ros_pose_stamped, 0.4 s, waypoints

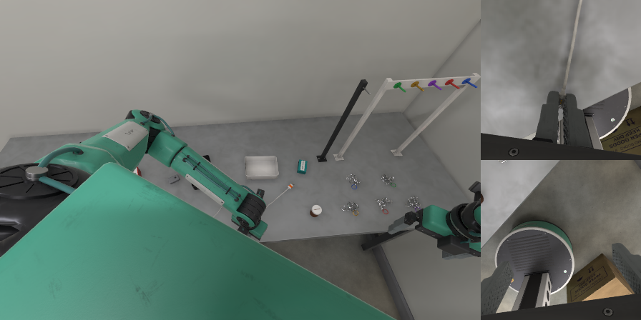R 440 -283 268, 0 1 -100, -1 -100 -1, 110. L 325 116 28, 0 -1 -100, -10 -99 1, 7. Head 29 55. Camera 118 33 800, 50 28 -82, 48 -88 0
right_pose: {position: {x: 0.4405, y: -0.2829, z: 0.2682}, orientation: {x: -1.000, y: 0.003, z: -0.002, w: 0.004}}
right_gripper: {position: 0.1100}
left_pose: {position: {x: 0.3253, y: 0.1163, z: 0.0276}, orientation: {x: 0.999, y: -0.052, z: -0.001, w: 0.004}}
left_gripper: {position: 0.0067}
head: {pan: 0.504, tilt: 0.961}

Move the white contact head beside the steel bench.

right_pose: {position: {x: 0.4404, y: -0.2826, z: 0.2683}, orientation: {x: -1.000, y: 0.003, z: -0.003, w: 0.003}}
left_pose: {position: {x: 0.3228, y: 0.1106, z: 0.0140}, orientation: {x: 0.999, y: -0.037, z: -0.002, w: 0.003}}
left_gripper: {position: 0.0000}
